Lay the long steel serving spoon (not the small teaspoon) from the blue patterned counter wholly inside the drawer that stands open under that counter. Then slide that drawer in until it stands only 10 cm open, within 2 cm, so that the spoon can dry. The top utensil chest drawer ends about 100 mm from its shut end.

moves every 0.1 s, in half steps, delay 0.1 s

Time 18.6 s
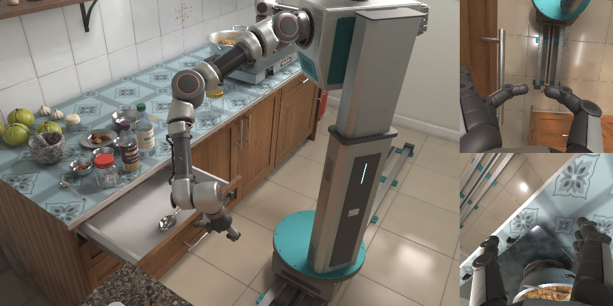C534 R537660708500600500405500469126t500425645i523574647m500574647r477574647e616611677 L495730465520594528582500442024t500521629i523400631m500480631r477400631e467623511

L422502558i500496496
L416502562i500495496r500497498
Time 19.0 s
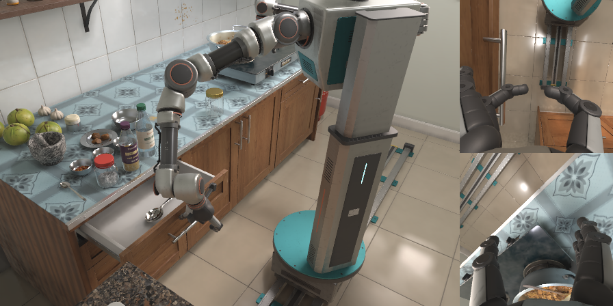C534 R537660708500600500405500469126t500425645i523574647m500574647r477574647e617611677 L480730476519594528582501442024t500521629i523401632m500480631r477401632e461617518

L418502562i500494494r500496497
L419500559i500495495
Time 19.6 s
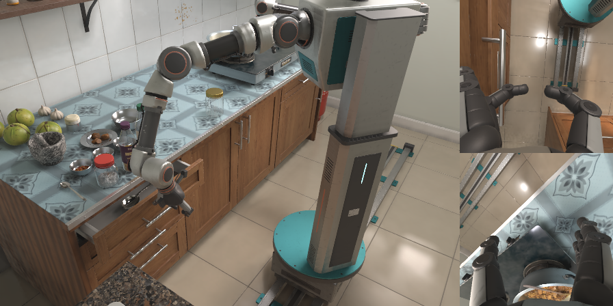C534 R537660708500600500405500469126t500425645i523574647m500574647r477574647e617611677 L456730493520594528582500442024t500521629i523399631m500480631r477399630e456609525

L486500509r500499499
hold
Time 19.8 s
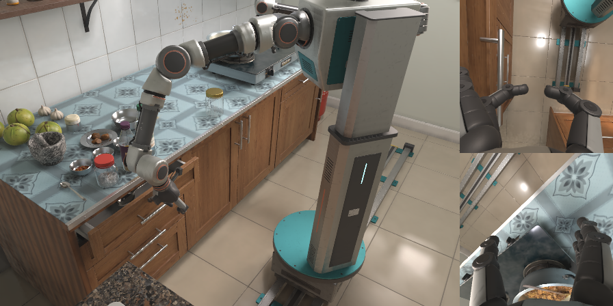C534 R537660708500600500405500469126t500425645i523574647m500574647r477574647e617611677 L452730495520594528582500442024t500521629i523396628m500480631r477397628e455608526

hold
L515496489t500504500i500497497m500496500
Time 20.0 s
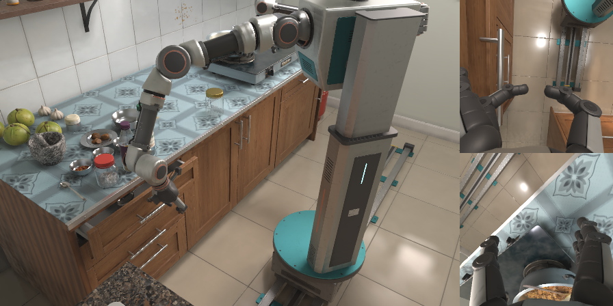C534 R537660708500600500405500469126t500425645i523574647m500574647r477574647e617611677 L452730496520594528582500442024t500521629i523396628m500480631r477398630e455608526

L533490476t500510501m500491500
L549480463t500514503i500501501m500486504
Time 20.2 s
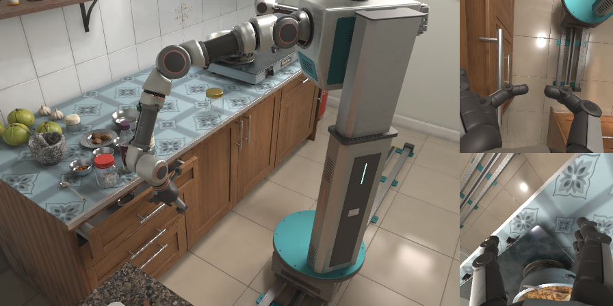C534 R537660708500600500405500469126t500425645i523574647m500574647r477574647e617611677 L453730495520594528582500442025t500522629i523394626m500480631r477399631e455608526

L557466458t500516508i500503503m500484510
L553448463t500519515m500483515
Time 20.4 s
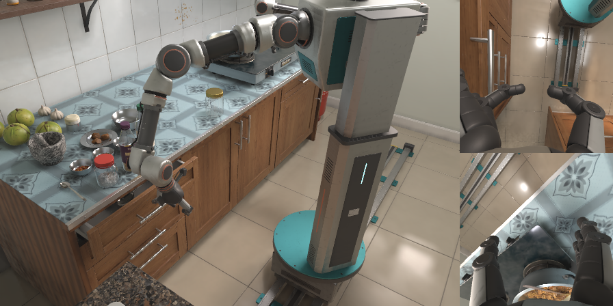C534 R537660708500600500405500469126t500425645i523574647m500574647r477574647e617611677 L458728491519594528582500442038t500528630i523394626m500473632r477399631e455607525

L544436470t500519513m500482512
L530442477t500519508m500481506
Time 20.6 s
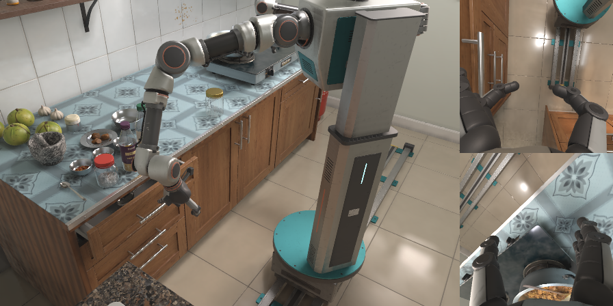C534 R537660708500600500405500469126t500425645i523574647m500574647r477574647e617611677 L464722487519594528582500442059t500538637i523396628m500462640r477399631e455604524

L518456486t500519503i500501501m500481502
L509476493t500520501m500481500
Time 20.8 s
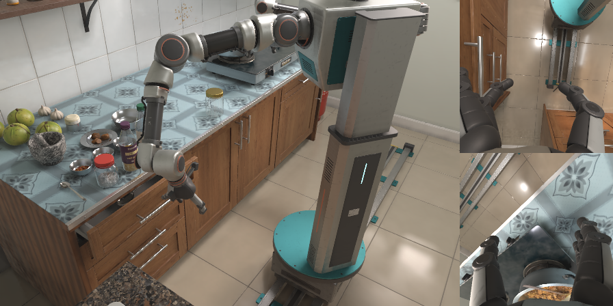C534 R537660708500600500405500469126t500425645i523574647m500574647r477574647e617611677 L468716484519594528582501442082t500550644i523397628m500450647r477399631e455600525

Lt500520500m500482500
L500500500
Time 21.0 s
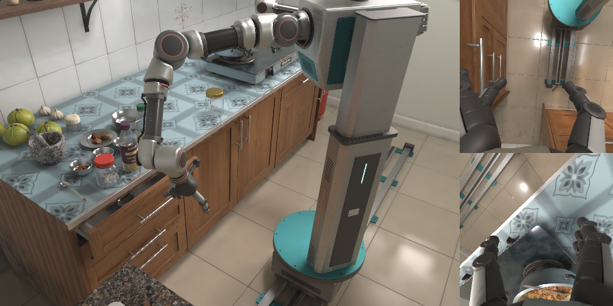C534 R537660708500600500405500469126t500425645i523574647m500574647r477574647e617611677 L469713484519594528582500442105t500561646i523397629m500438647r477399631e454598525

hold
Lt500503499m500498500
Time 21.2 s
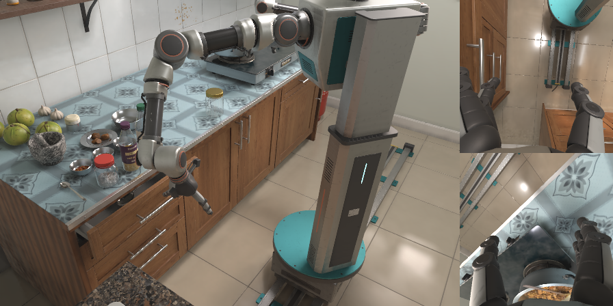C534 R537660708500600500405500469126t500425645i523574647m500574647r477574647e617611677 L469713483519594528582500442126t500573646i523397629m500428647r477399631e454598525

hold
hold
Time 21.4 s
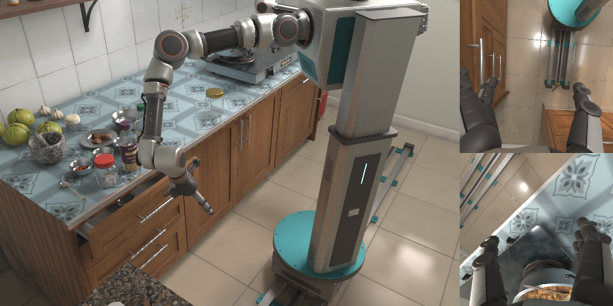C534 R537660708500600500405500469126t500425645i523574647m500574647r477574647e617611677 L469713484519594528582500442126t500575645i523398629m500426647r477399631e454598525

hold
Lt500501500
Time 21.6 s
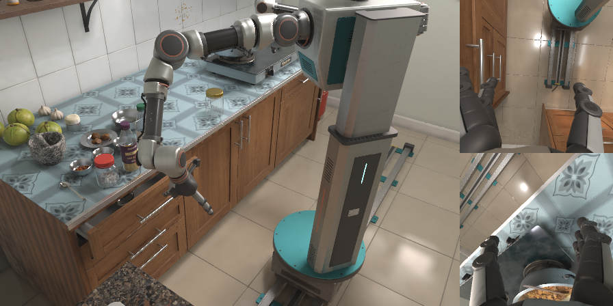C534 R537660708500600500405500469126t500425645i523574647m500574647r477574647e617611677 L469713484520594528582500442126t500575645i523398629m500426647r477399631e454598525

hold
hold
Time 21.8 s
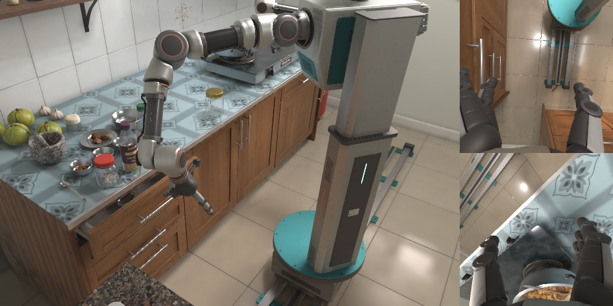C534 R537660708500600500405500469126t500425645i523574647m500574647r477574647e617611677 L469713484520594528582500442126t500575645i523398629m500426647r477399631e454598525

hold
hold
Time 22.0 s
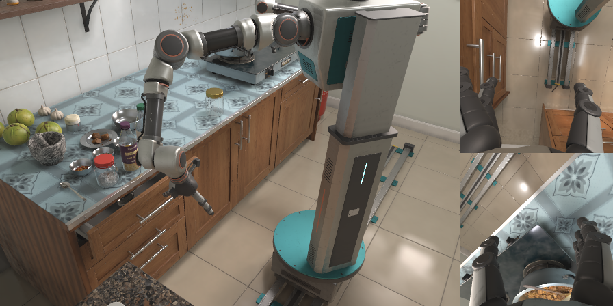C534 R537660708500600500405500469126t500425645i523574647m500574647r477574647e617611677 L469713484520594528582500442126t500576645i523398629m500426647r477399631e454598525

hold
hold
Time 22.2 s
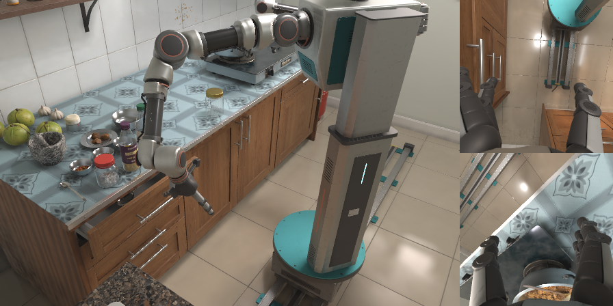C534 R537660708500600500405500469126t500425645i523574647m500574647r477574647e617611677 L469713484520594528582500442126t500576645i523398629m500426647r477399631e454598525

done
